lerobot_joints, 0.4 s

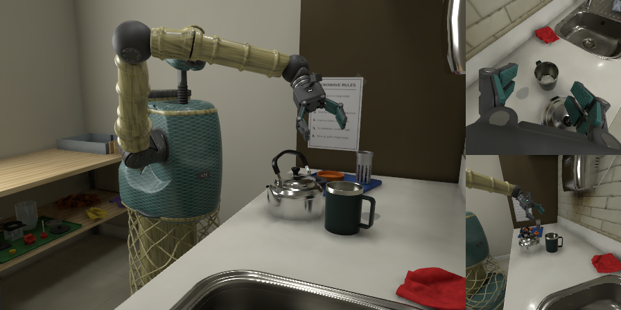R joints 139 18 65 102 -91 -75 -63, 774 40 256, 69 -16 -71, -49 -82 -29, 95. Torso joints 475. Camera 1461 -789 407, -79 58 -21, 60 80 0
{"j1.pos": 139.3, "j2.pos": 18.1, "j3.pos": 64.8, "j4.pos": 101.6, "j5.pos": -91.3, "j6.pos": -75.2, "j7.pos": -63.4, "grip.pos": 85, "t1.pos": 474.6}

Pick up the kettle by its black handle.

{"j1.pos": 142.4, "j2.pos": 13.7, "j3.pos": 65.1, "j4.pos": 103.6, "j5.pos": -86.4, "j6.pos": -82.9, "j7.pos": -42.7, "grip.pos": 65, "t1.pos": 475.7}
